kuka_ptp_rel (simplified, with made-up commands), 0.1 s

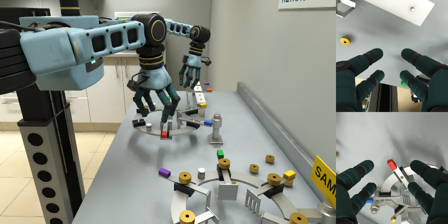R joints 103 83 -94 134 -81 87 82, 363 -260 198, 8 13 -99, -86 52 0, 49, tips 19 -32 131, 19 33 131, -19 32 131, -19 -32 131. L joints 98 42 -101 91 -70 89 -20, 466 171 153, -23 -10 -97, 39 -92 1, 24, tips 19 20 131, 19 -20 131, -19 -19 131, -19 20 131. Torso joints 702. Base. Camera 408 -861 452, -3 92 -39, 100 3 0

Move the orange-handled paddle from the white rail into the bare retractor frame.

L: PTP_REL {A1 0.47, A2 2.07, A3 -0.71, A4 0.64, A5 -0.03, A6 -2.61, A7 9.34}
L: GRIP(24.1)
